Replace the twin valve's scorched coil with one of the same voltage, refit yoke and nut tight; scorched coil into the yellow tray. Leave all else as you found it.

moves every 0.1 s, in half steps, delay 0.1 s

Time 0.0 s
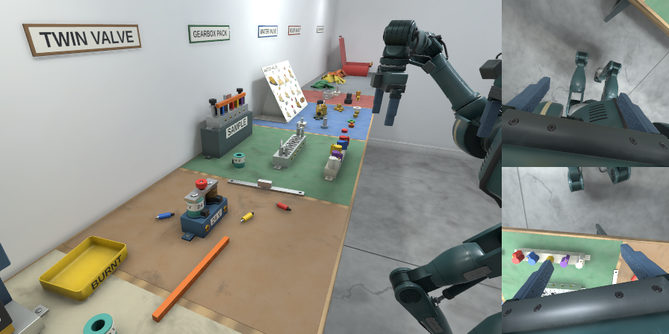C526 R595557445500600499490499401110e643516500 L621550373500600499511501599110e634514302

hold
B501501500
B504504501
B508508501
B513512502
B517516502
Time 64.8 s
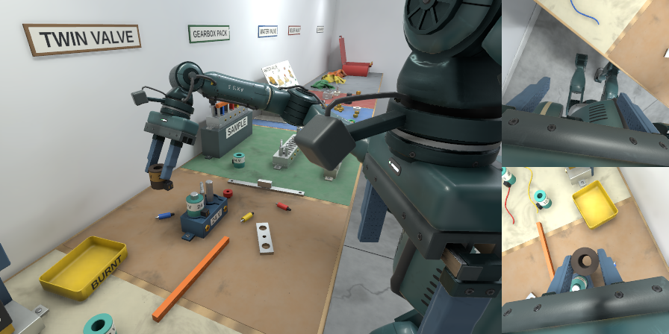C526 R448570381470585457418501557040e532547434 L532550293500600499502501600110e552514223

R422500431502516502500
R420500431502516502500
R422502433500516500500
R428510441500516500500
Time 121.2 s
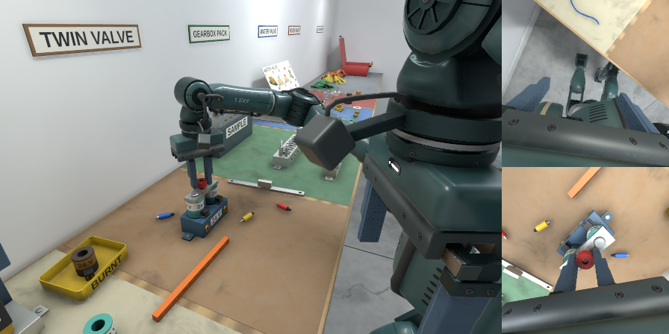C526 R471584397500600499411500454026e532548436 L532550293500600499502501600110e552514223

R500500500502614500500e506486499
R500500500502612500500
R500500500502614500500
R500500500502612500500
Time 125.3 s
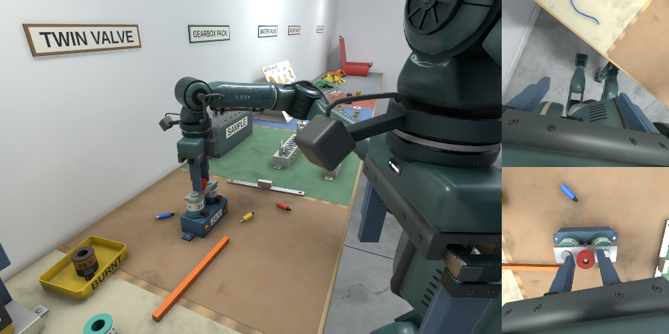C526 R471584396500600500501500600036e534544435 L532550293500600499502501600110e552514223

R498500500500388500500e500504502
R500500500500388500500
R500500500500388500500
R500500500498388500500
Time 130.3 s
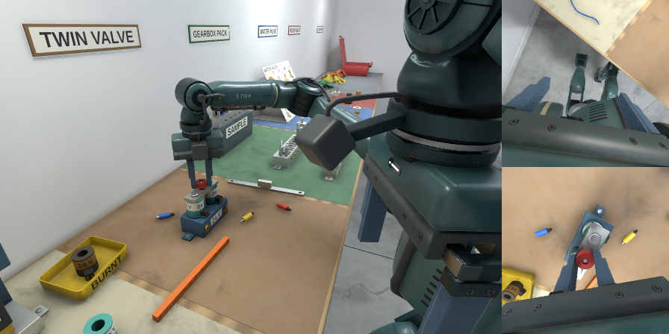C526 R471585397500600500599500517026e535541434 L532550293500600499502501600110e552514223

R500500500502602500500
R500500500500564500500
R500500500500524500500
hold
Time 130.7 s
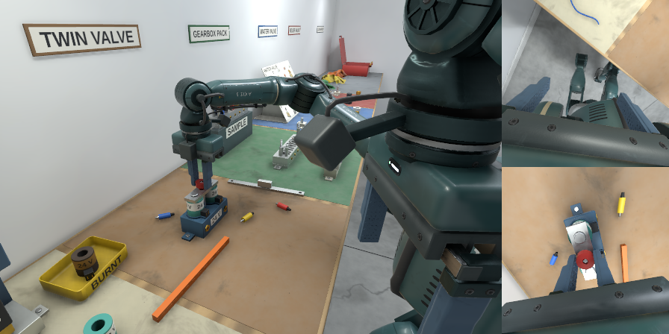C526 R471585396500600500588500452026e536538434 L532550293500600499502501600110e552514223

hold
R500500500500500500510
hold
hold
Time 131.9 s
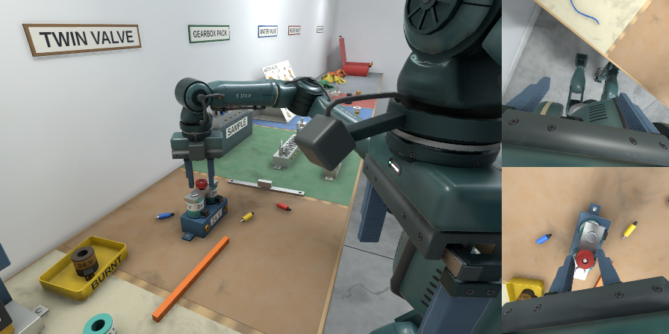C526 R471585396500600500598500520036e535541434 L532550293500600499502501600110e552514223

R500500498498390500500
R500500500498390498500
R500500502500390500500
R500500500500396500481
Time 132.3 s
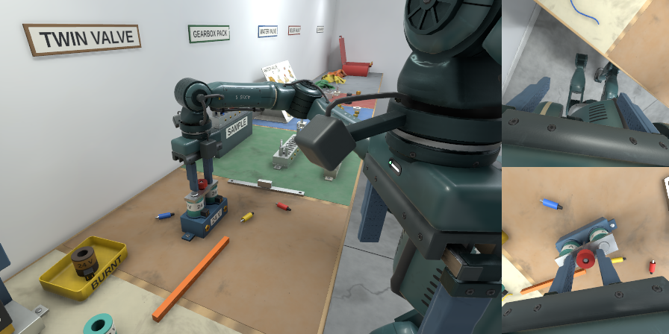C526 R471585396500600500552500585036e534543435 L532550293500600499502501600110e552514223

R500500500500430500500e500500500
R500500500500470500500
R500500498500492500500
hold
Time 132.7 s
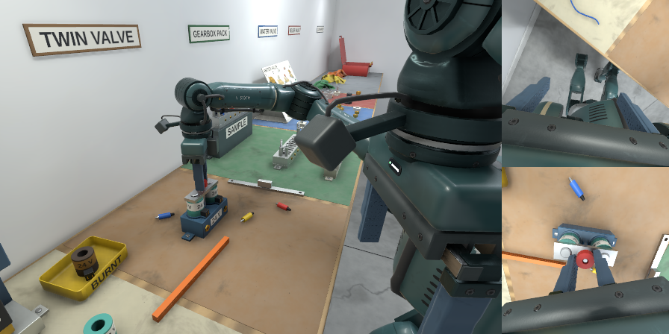C526 R471585397500600500503500600026e534543435 L532550293500600499502501600110e552514223

hold
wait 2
R500500500500538500500
R500500500500576500500
R500500500500592500500
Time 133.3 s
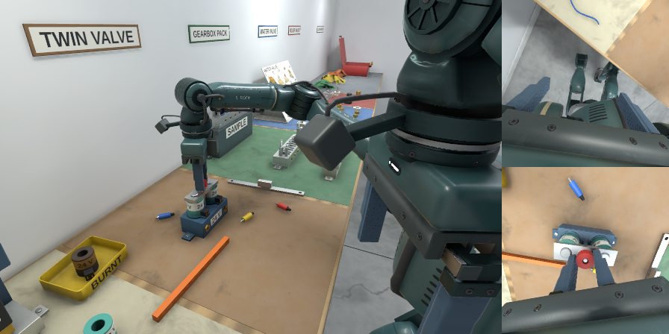C526 R471585397500600500512500599026e534543435 L532550293500600499502501600110e552514223

R500500500500594500500
R500500500502594500500
R500500500502594502500e505486497
R500500500500482500500
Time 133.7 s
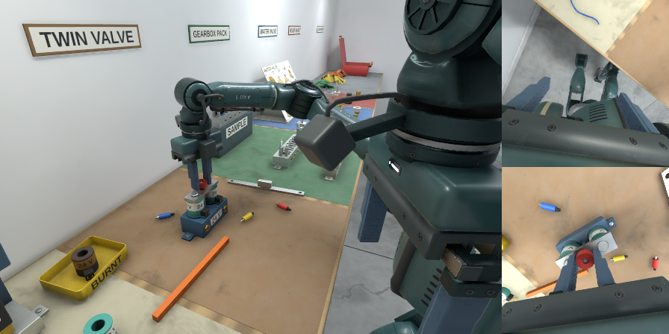C526 R471585396500600500572500570026e534542435 L532550293500600499502501600110e552514223

hold
hold
hold
hold
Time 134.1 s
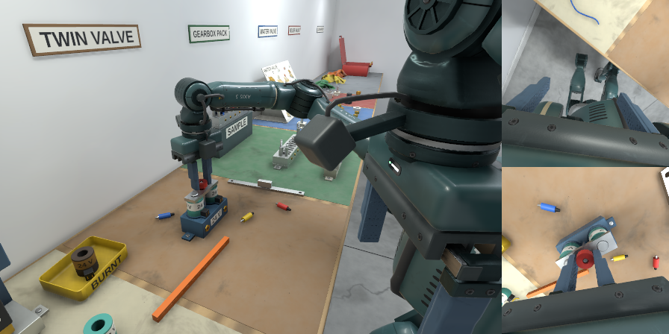C526 R471585396500600500567500575026e535542435 L532550292500600499502501600110e552514223

R500500500500524500500
R500500500500546500500
R500500500500540500500
hold
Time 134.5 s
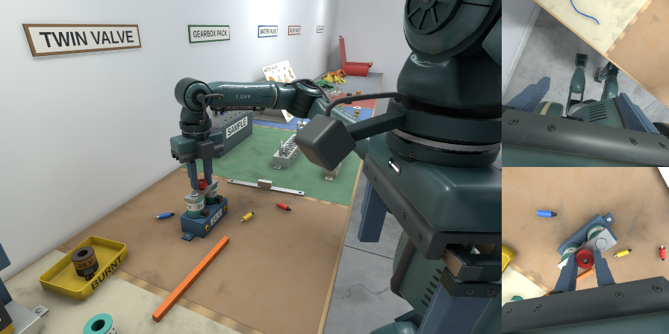C526 R471585396500600500579500561026e535542435 L532550293500600499502501600110e552514223

hold
hold
R500500500500504500510
hold
hold
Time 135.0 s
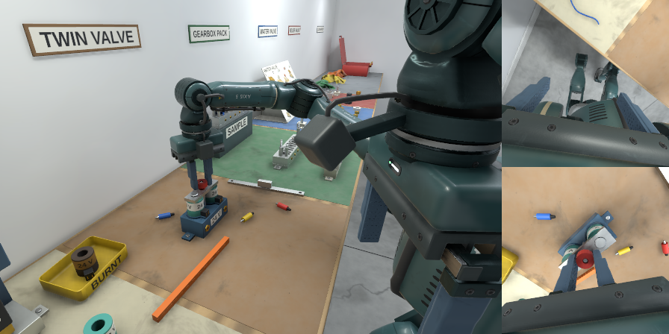C526 R471585396500600499581500558027e535542435 L532550293500600499502501600110e552514223

hold
R500488500500500500524
R500468500
R515452507500500500540
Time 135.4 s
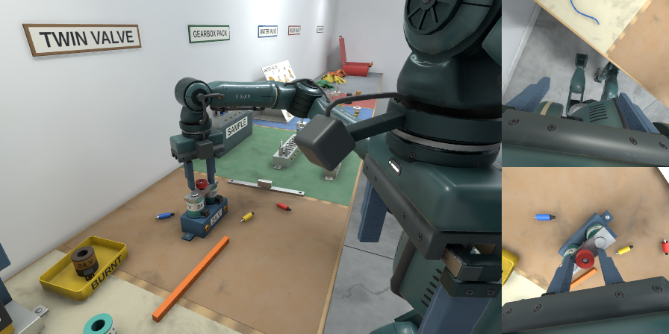C526 R471583397500600499582500557050e535541434 L532550293500600499502501600110e552514223

R543448519500500500540
R567448532500500500540
R578450538500500500538
R582448539
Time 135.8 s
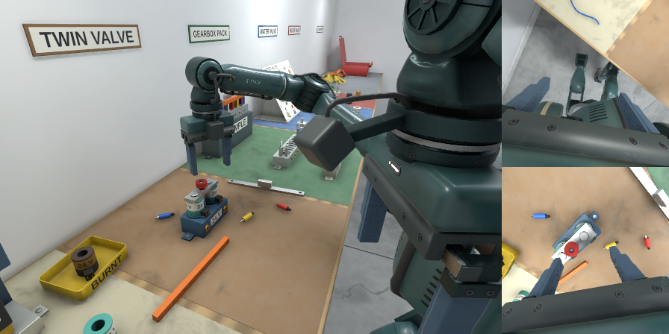C526 R479573400500600499582500557081e541539439 L532550293500600499502501600110e552514223

R584446540e568486536
R576452536e568474526
R561462529e556478517
R539478518e535488509
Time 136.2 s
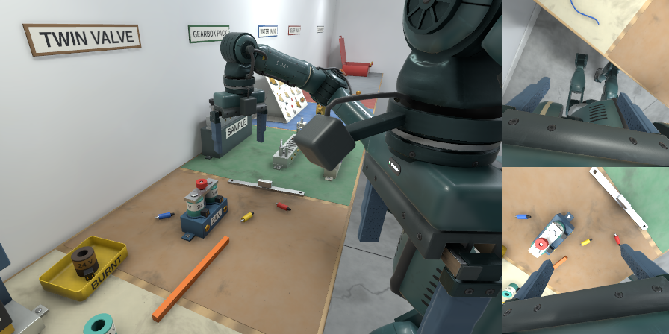C526 R497563408499600499582501558110e555536446 L532550293500600499502501600110e552514223

hold
R504498501
hold
hold
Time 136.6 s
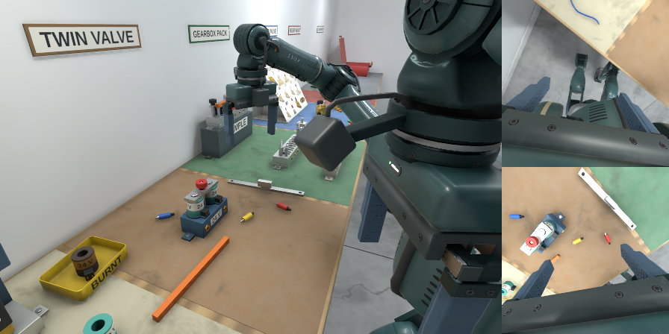C526 R502560411500600500582500558110e560535448 L532550292500600499502501600110e552514223

hold
hold
hold
hold
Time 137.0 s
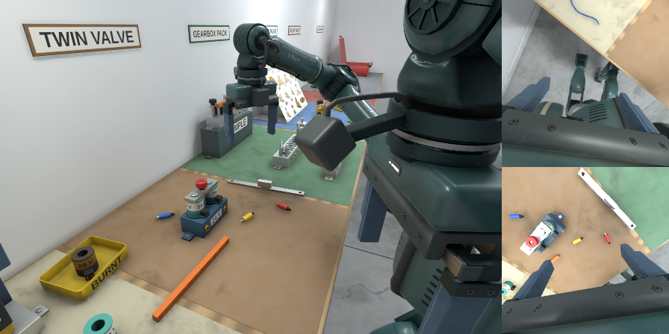C526 R502560411500600500582500558110e560535448 L532550293500600499502501600110e552514223

hold
hold
hold
hold
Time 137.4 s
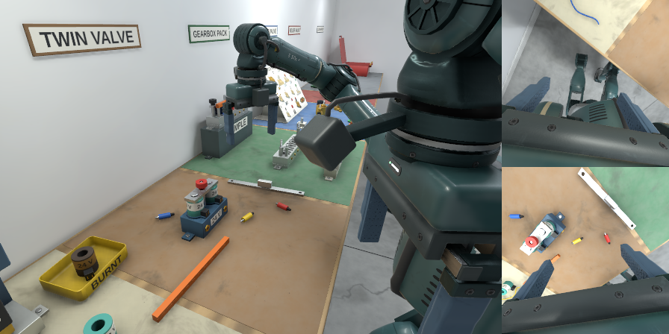C526 R502560411500600500582500558110e560535448 L532550293500600499502501600110e552514223

done
